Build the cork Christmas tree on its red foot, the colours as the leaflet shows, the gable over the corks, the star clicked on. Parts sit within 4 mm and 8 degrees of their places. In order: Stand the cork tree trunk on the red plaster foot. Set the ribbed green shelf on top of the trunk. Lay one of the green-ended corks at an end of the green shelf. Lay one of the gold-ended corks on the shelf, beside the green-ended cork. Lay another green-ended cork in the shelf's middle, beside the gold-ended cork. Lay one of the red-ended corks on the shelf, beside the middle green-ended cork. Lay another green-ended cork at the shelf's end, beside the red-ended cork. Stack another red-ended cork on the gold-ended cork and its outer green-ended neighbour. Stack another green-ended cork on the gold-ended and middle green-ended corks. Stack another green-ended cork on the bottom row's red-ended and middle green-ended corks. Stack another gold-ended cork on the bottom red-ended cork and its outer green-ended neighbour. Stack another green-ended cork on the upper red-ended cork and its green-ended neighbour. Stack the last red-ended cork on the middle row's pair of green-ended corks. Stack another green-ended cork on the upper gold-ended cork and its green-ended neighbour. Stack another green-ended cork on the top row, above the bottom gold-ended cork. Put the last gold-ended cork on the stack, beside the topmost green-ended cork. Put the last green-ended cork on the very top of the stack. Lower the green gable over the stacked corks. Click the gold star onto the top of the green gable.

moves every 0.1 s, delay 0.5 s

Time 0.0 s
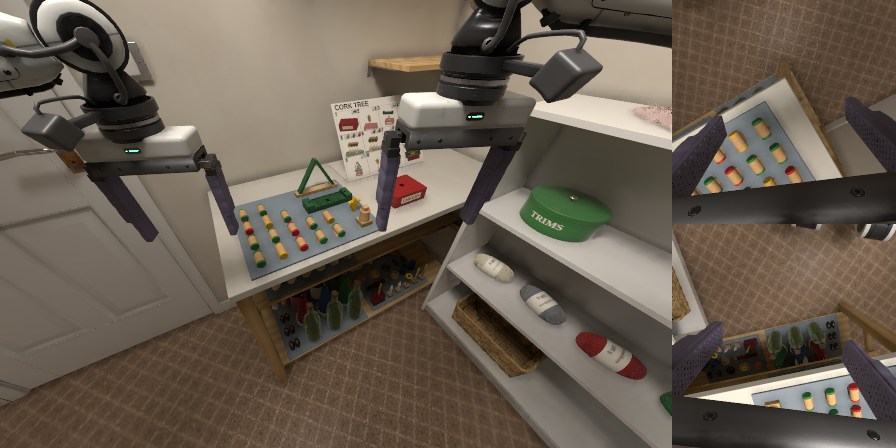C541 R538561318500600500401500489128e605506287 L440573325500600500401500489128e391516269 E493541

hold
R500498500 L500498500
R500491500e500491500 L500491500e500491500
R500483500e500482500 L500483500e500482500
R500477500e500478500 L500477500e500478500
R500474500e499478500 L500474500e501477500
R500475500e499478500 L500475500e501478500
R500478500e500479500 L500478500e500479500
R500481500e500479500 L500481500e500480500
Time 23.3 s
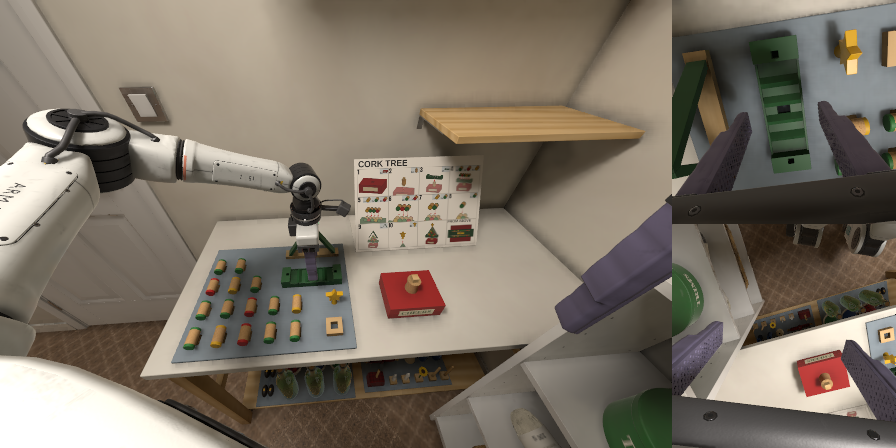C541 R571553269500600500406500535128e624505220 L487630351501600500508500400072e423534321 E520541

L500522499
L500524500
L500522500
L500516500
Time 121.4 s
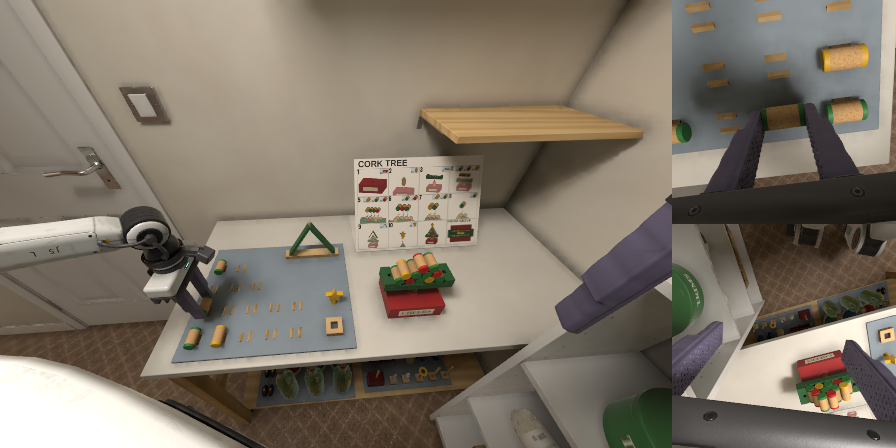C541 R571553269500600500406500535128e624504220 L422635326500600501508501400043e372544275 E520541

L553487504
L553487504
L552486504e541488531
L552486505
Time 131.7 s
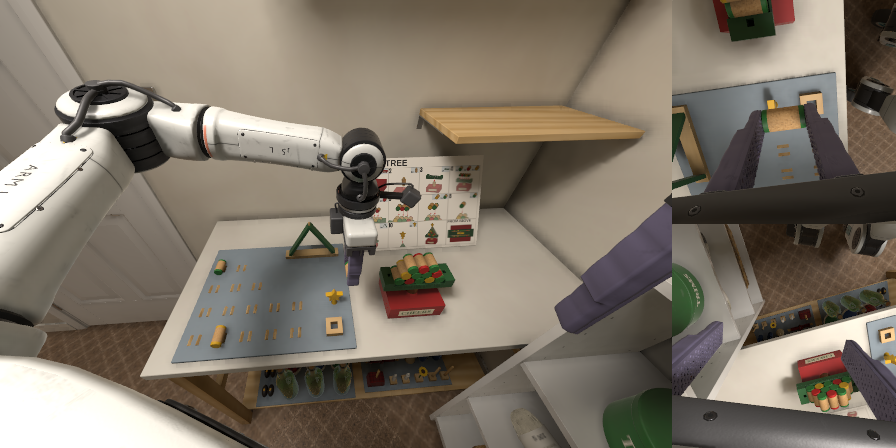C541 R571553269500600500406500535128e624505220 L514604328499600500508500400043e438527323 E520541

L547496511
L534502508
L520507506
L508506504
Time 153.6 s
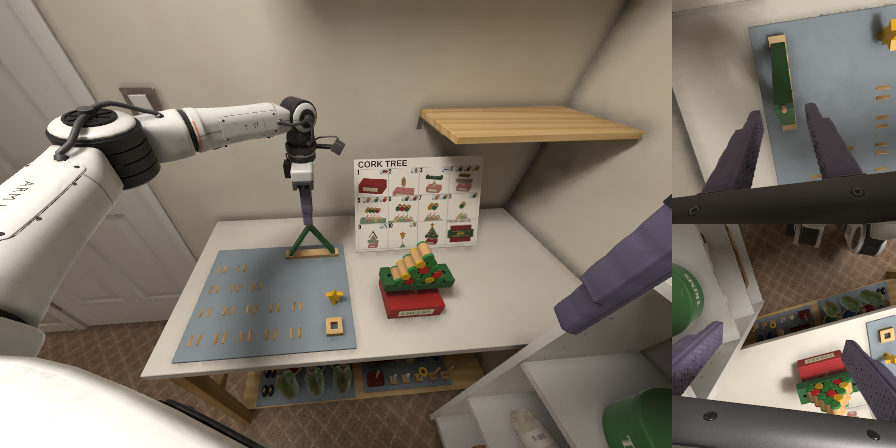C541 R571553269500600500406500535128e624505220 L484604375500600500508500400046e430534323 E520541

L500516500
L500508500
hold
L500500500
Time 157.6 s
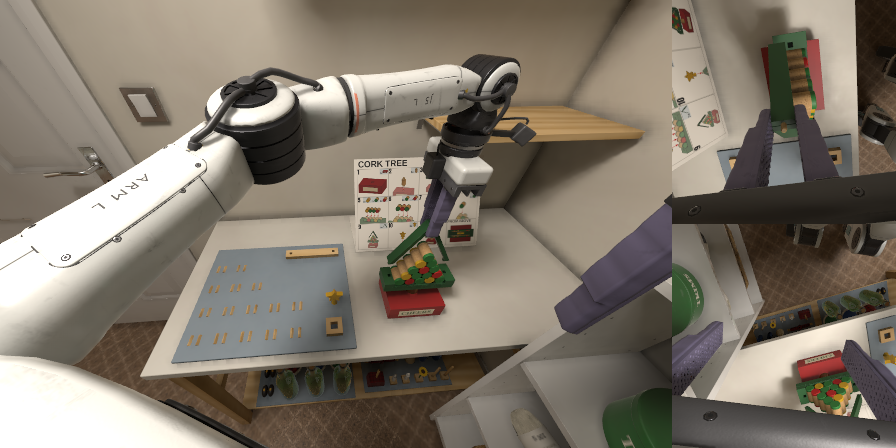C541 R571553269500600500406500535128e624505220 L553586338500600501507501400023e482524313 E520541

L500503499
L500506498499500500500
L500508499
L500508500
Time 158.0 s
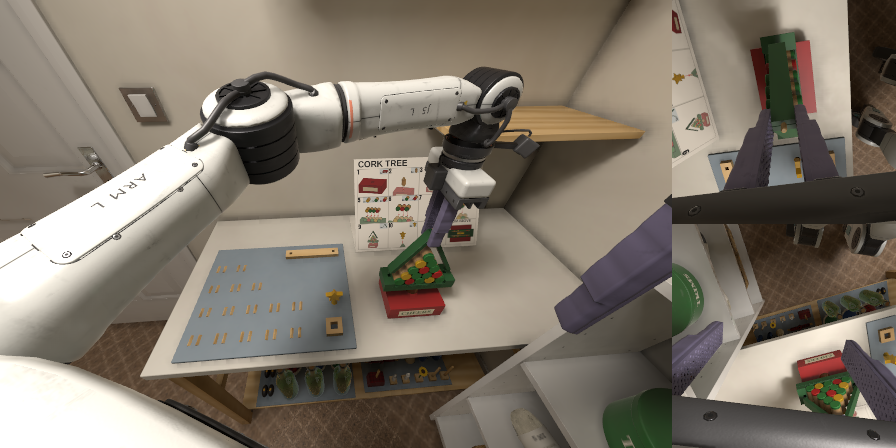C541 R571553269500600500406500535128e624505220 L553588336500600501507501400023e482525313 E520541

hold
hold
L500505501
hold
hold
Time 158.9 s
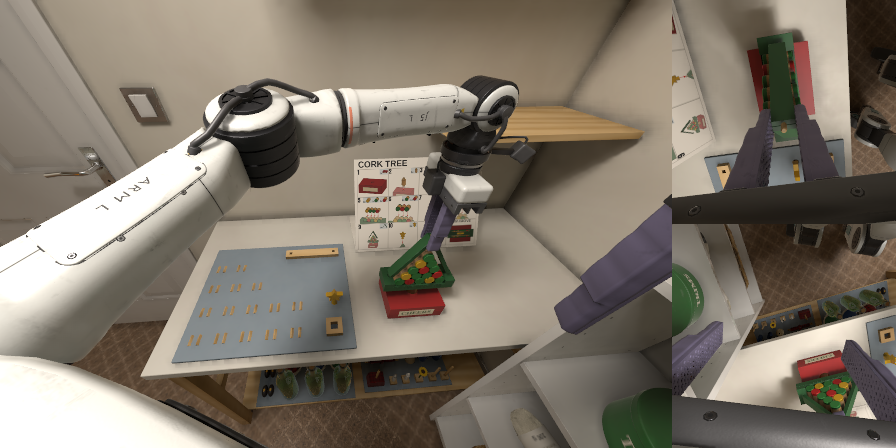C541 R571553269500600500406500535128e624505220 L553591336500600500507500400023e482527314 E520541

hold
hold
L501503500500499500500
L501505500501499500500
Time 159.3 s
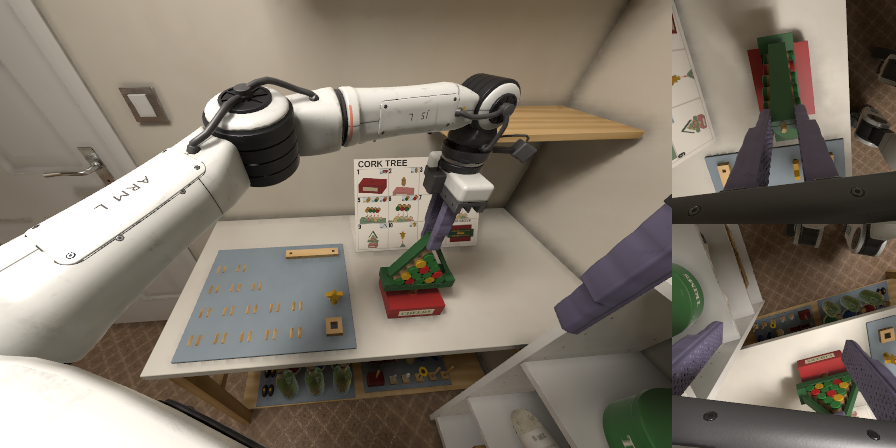C541 R571553269500600500406500535128e624505220 L553589336500600500507500400023e482526313 E520541

L500506500
L500506500
L500504500
hold
hold
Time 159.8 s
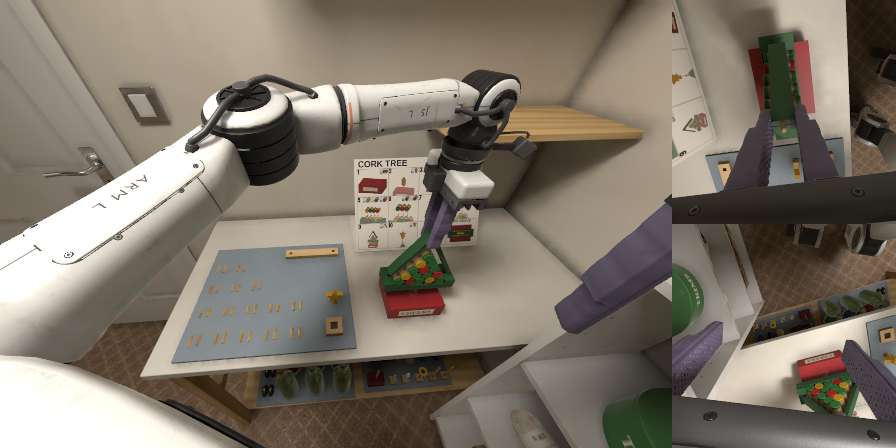C541 R571553269500600500406500535128e624505220 L553590336500600500508500400023e482526313 E520541

L500503500
L500507500500500500517
L500506500
hold
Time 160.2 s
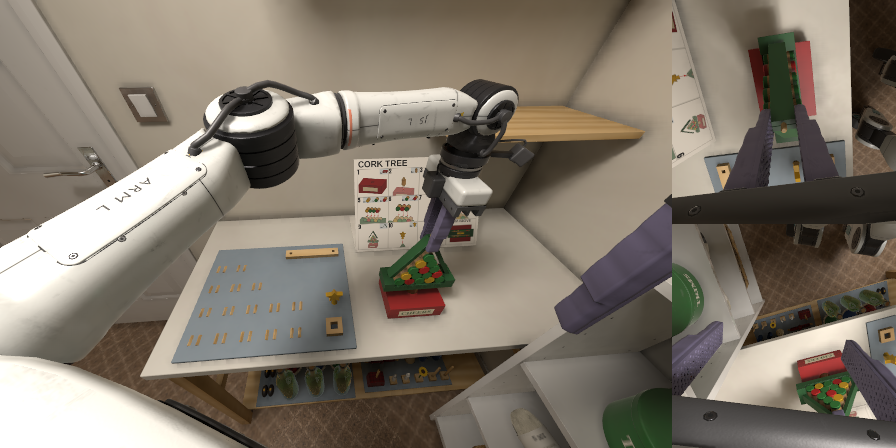C541 R571553269500600500406500535128e624505220 L553592336500600501508501400023e482527314 E520541

hold
hold
hold
hold
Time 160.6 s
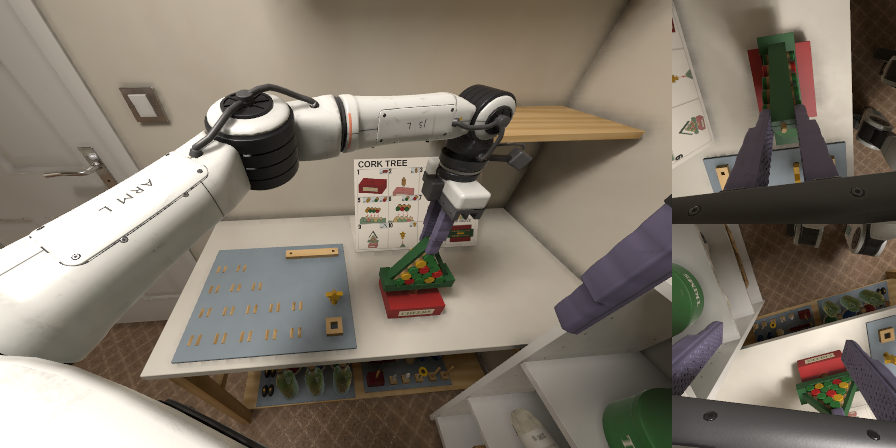C541 R571553269500600500406500535128e624505220 L553594336500600501508501400023e481528314 E520541

hold
L500490500
L498479500
L491470499
L481468499500500500494
L466481498
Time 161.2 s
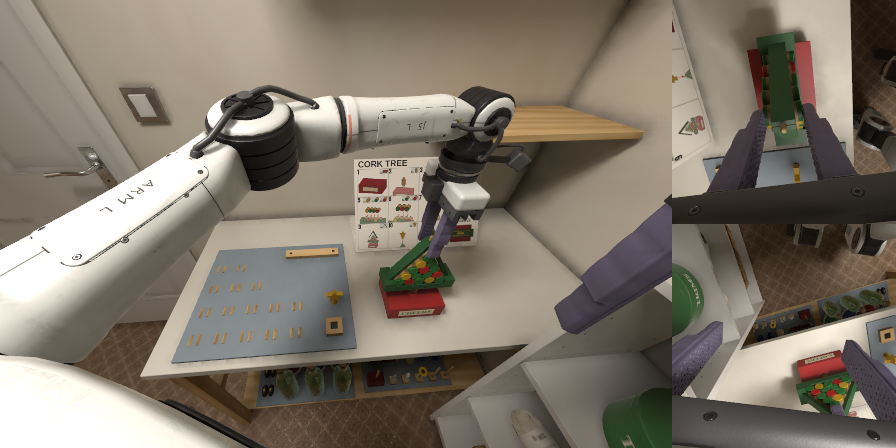C541 R571553269500600500406500535128e624505220 L553594336500600501508501400040e481528314 E520541

L453498497
L448509496e445497515
L448515496
L450521496
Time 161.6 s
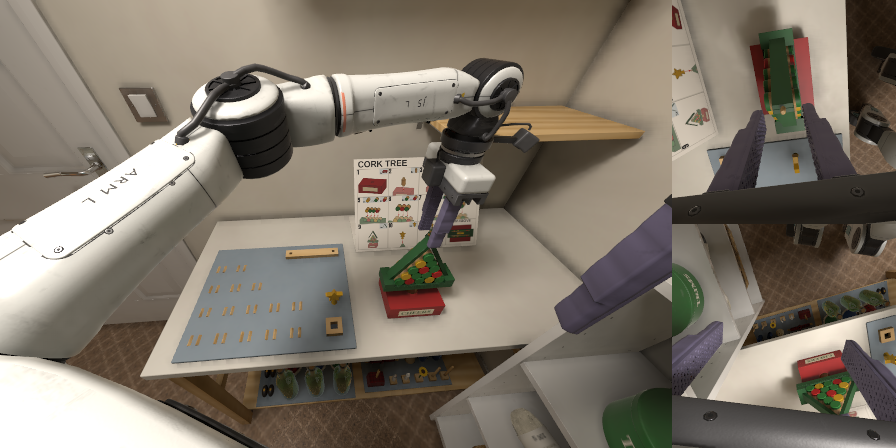C541 R571553269500600500406500535128e624505220 L551584336500600501508501400040e480524314 E520541

L453526496
L457533497
L463539497
L471544498499501501500
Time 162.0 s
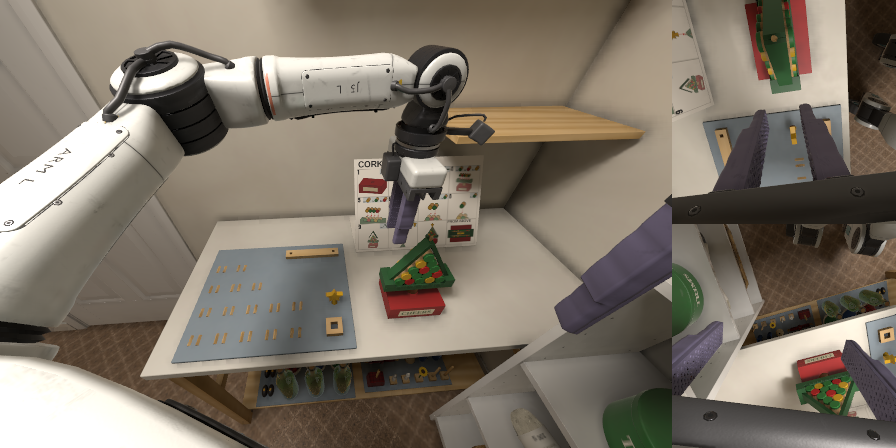C541 R571553269500600500406500535128e624505220 L531583334501600502508502400034e460520320 E520541

L477547498
L485548499e491520501
L491545499e496517501
L495535500
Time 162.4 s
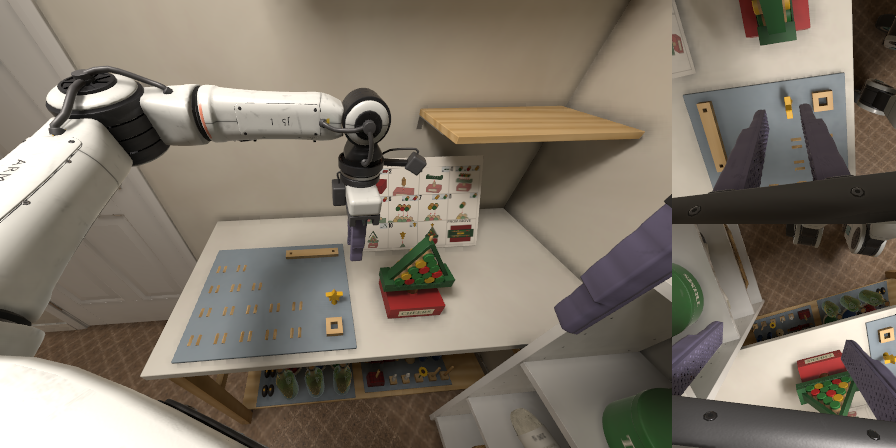C541 R571553269500600500406500535128e624505220 L509598333501600501508501400034e435527323 E520541

L498524500
L500512500
hold
hold
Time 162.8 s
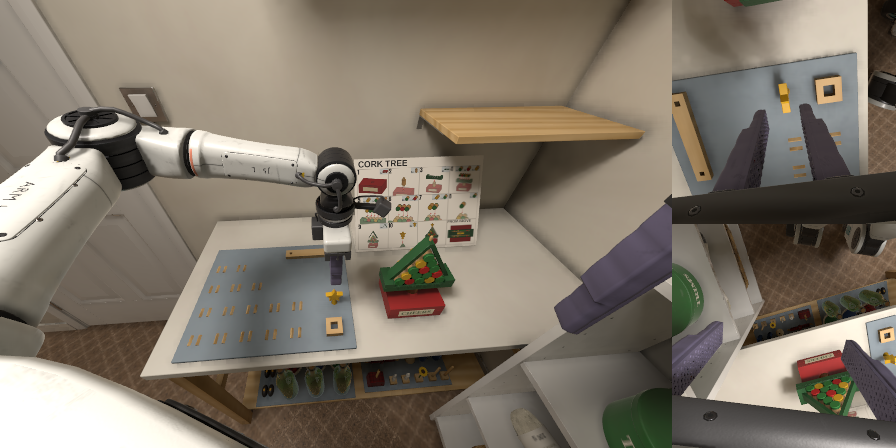C541 R571553269500600500406500535128e624505220 L502619332500600500507500400034e430535323 E520541

L501507500500499500500
L502515500
L502522500
L501524500
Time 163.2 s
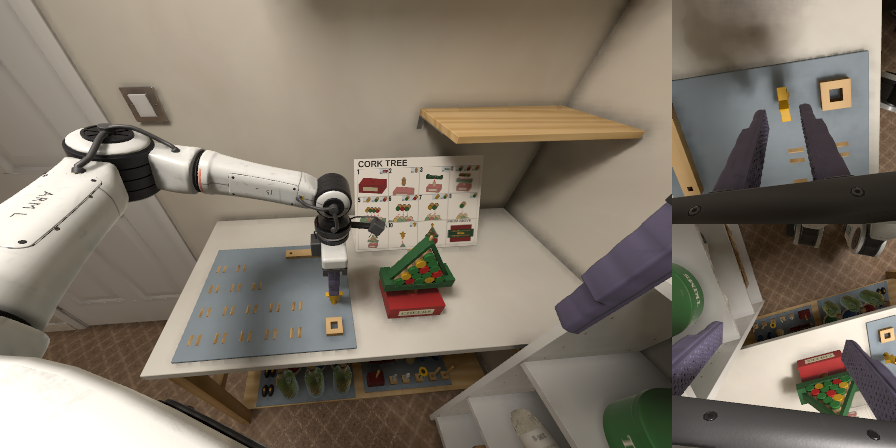C541 R571553269500600500406500535128e624505220 L502625332500600500507500400034e430539323 E520541

L500522500
L500516500
L500508500
hold
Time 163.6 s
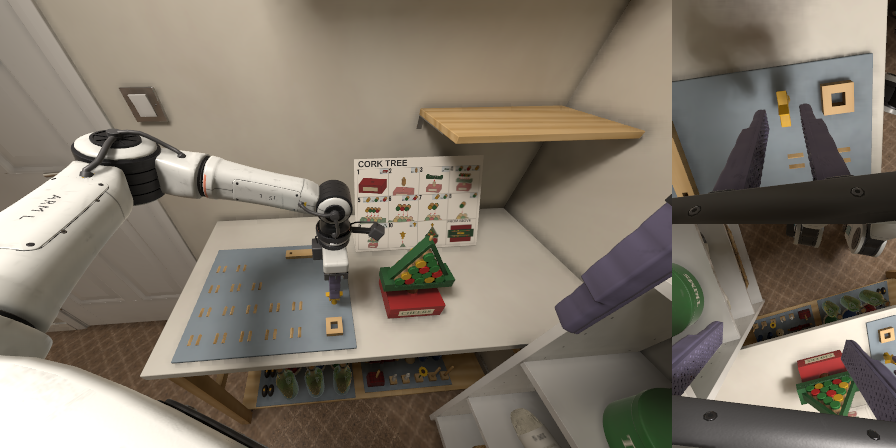C541 R571553269500600500406500535128e624505220 L502630332500600500508500400034e431540323 E520541

hold
L500500500500500500466
hold
hold
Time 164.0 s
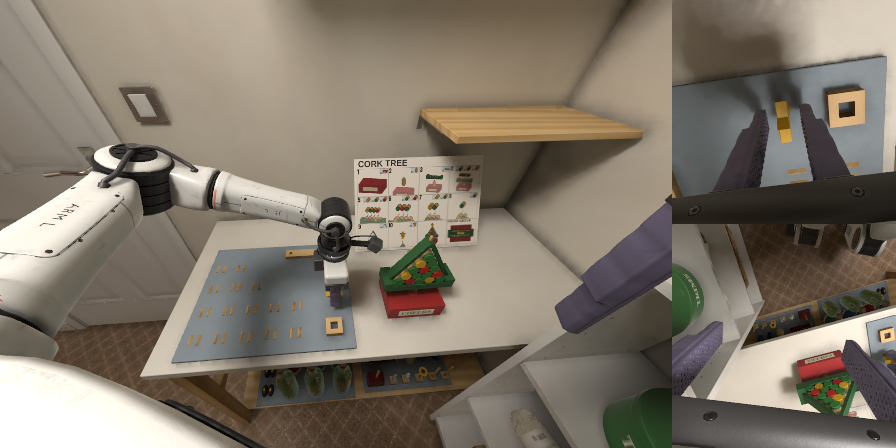C541 R571553269500600500406500535128e624505220 L502638332499600500508500400034e432545324 E520541

hold
hold
hold
hold
hold
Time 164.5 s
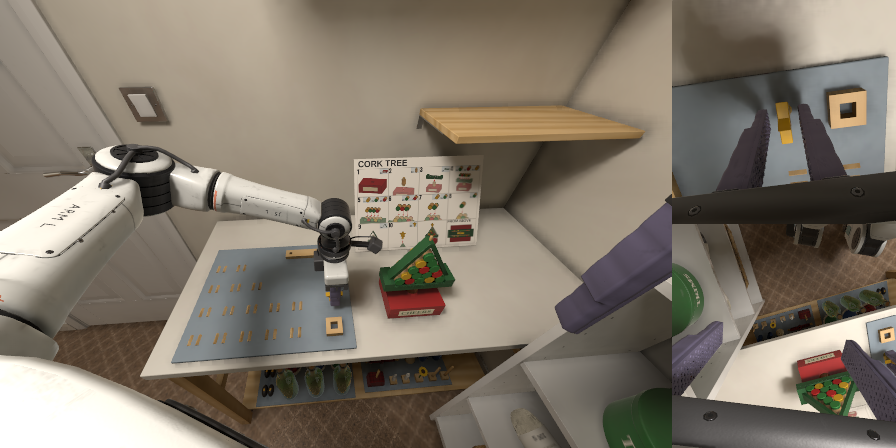C541 R571553269500600500406500535128e624505220 L502638333500600500508500400020e432545324 E520541

L500492500
L500483500
L501473500
L501465499499500500500
L503456500e499478499
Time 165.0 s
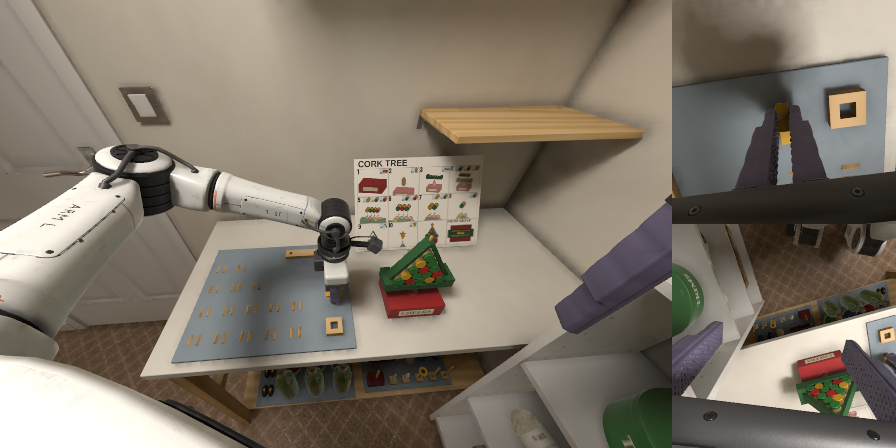C541 R571553269500600500406500535128e624505220 L502638333500600500508500400012e432545324 E520541

L505451500e500473498
L509449500
L513449500
L518451502
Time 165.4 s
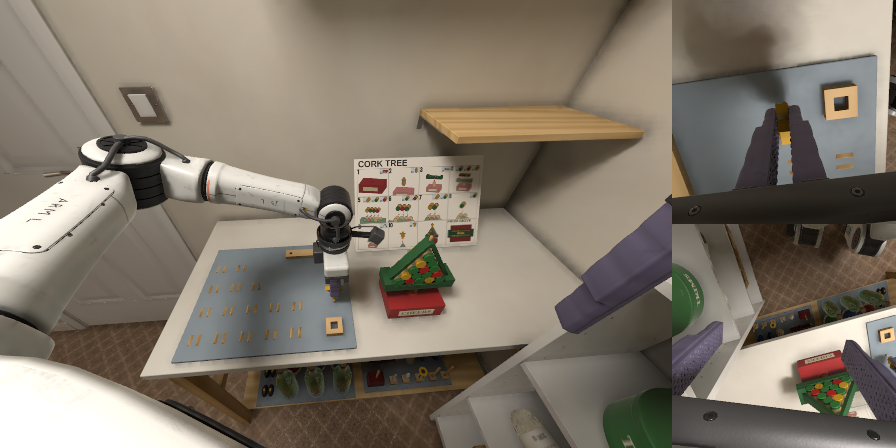C541 R571553269500600500406500535128e624505220 L503627333500600500508500400012e430540323 E520541

L522454502
L528457502
L534461502
L540468503
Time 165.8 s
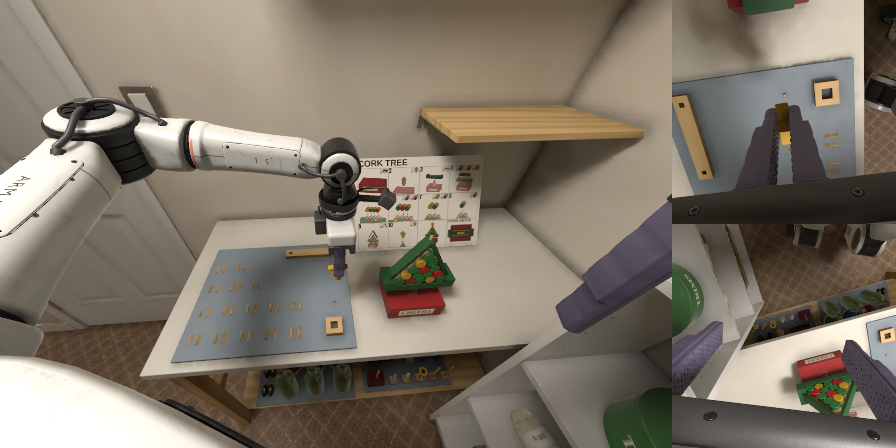C541 R571553269500600500406500535128e624505220 L506604333500600500508500400012e432529323 E520541

L545474503
L548480504
L550484504
L548489503501499500500
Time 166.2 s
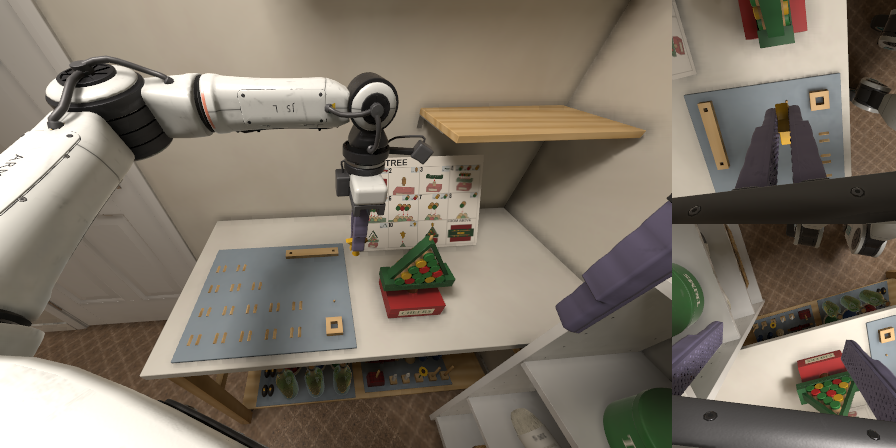C541 R571553269500600500406500535128e624504220 L518585333500600499508499400012e445521322 E520541

L544494503
L532503503
L518510503
L507508503
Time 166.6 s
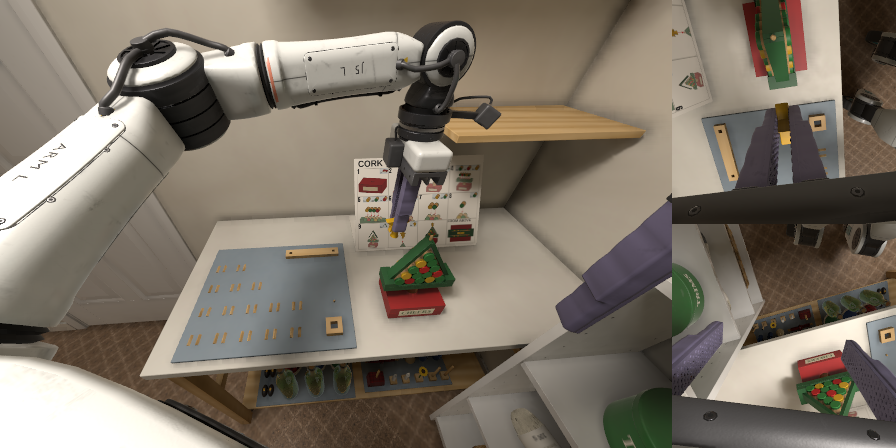C541 R571553269500600500406500535128e624504220 L536576335499600499508499400012e461518319 E520541

hold
hold
hold
L500503500
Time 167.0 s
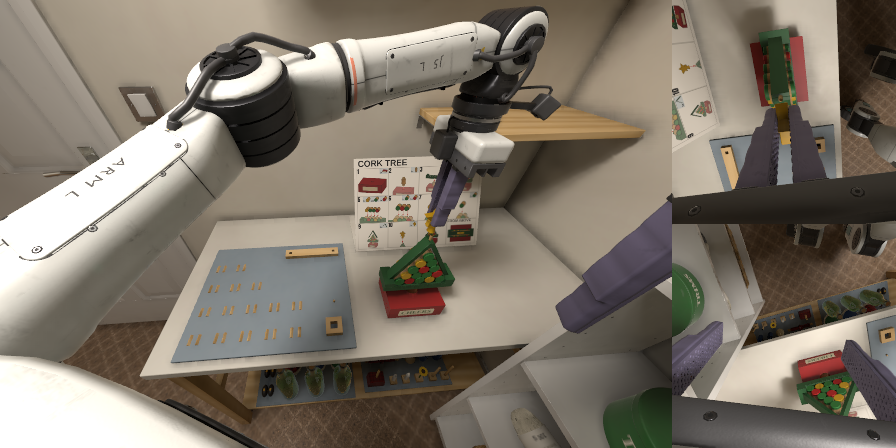C541 R571553269500600500406500535128e624504220 L553576335499600499509499400012e484520310 E520541

L501507501
L501509501
L500508500
L499505500
L500502500500500499500
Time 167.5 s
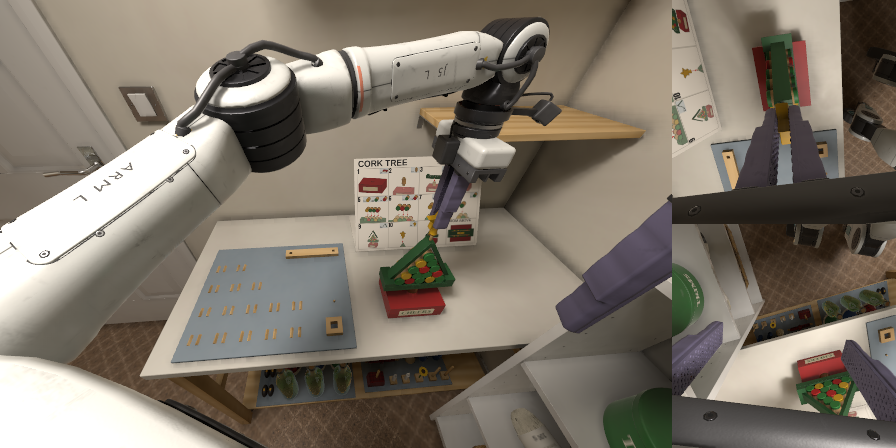C541 R571553269500600500406500535128e624505220 L553577336499600500509500400012e484520310 E520541

hold
hold
L500504500
L500508500
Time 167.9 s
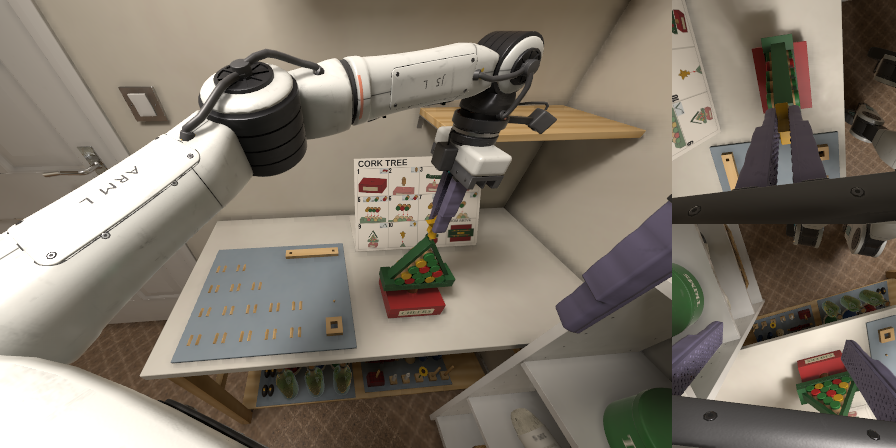C541 R571553269500600500406500535128e624505220 L554580336499600500508500400012e484522311 E520541

L500510500
L500511500
hold
L500511501
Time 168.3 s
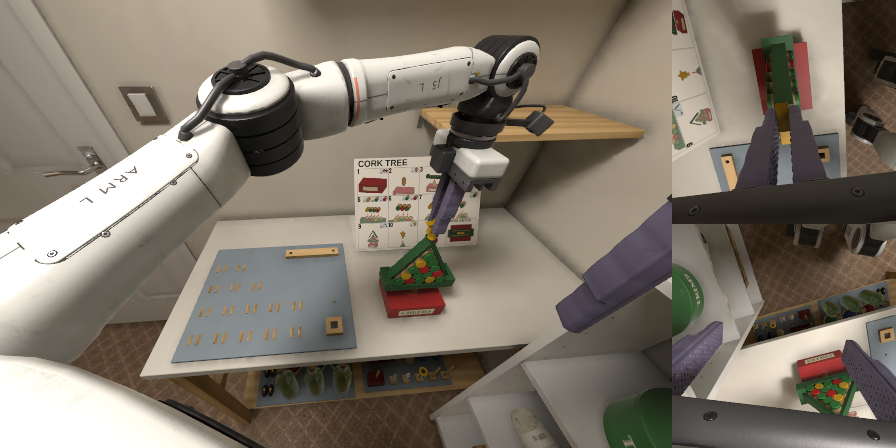C541 R571553269500600500406500535128e624505220 L554580336500600500508500400012e483522311 E520541

hold
hold
L500507501
L500503501
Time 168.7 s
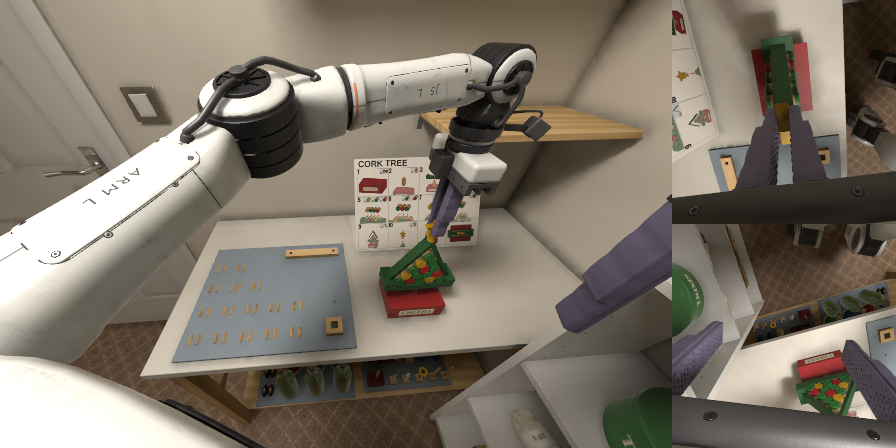C541 R571553269500600500406500535128e624505220 L554582336500600500509500400012e483523312 E520541

L500500501
L500497500
L500496500
hold
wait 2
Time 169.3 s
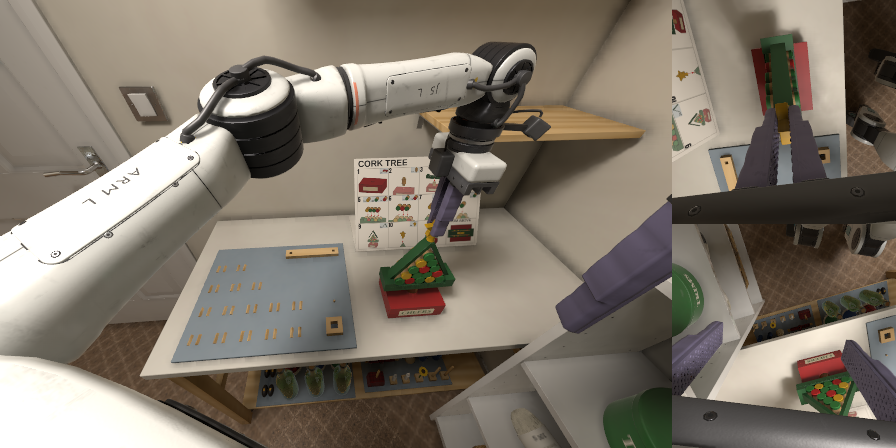C541 R571553269500600500406500535128e624505220 L554582336500600500509500400012e483522312 E520541

L500502500
L500504500500500500520
L500504500
hold
hold
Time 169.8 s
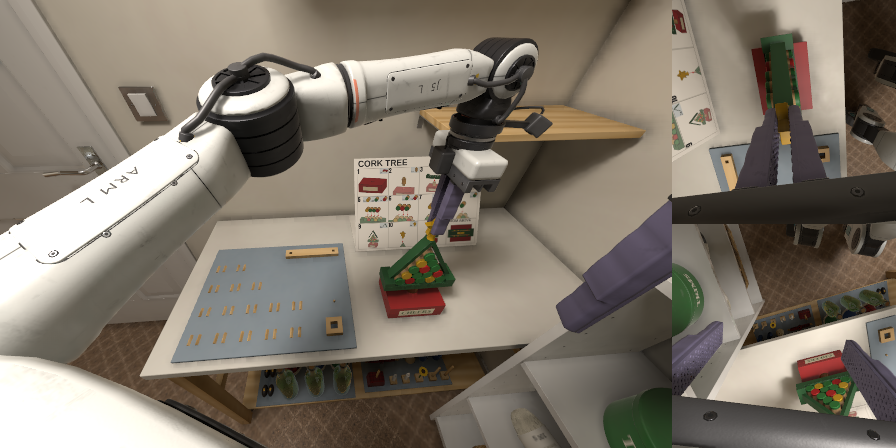C541 R571553269500600500406500535128e624504220 L554581336500600500508500400012e483522311 E520541

hold
hold
L500490500500500500540
L499479500500500500540
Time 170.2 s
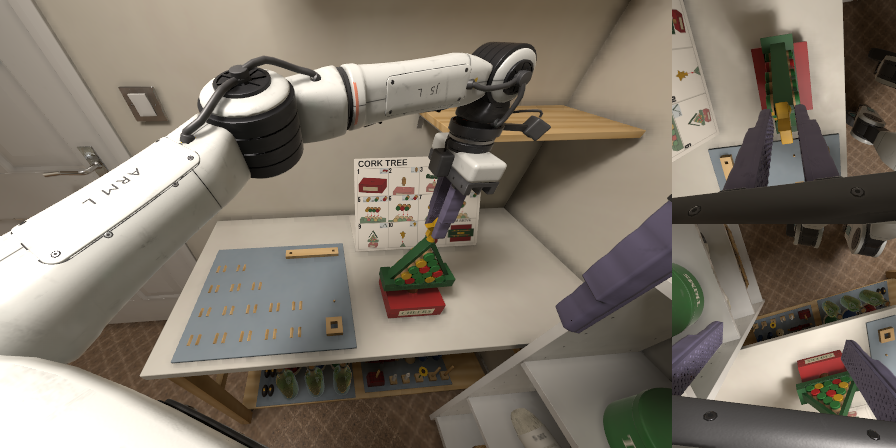C541 R571553269500600500406500535128e624505220 L554582336500600500508500400032e483523312 E520541

L493470497501500500540
L483467494500500500540
L467476491500500500540e462480512
L455489488500500500540
L451497486499500500540
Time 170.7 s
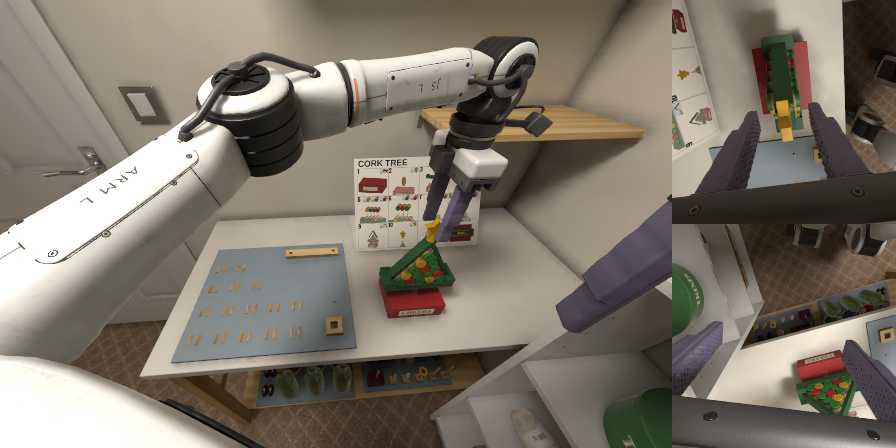C541 R571553269500600500406500535128e624505220 L553579336500600500509500400063e483522311 E520541

L455500486499500501525
L466501489499500501500
L477501493
L488501497
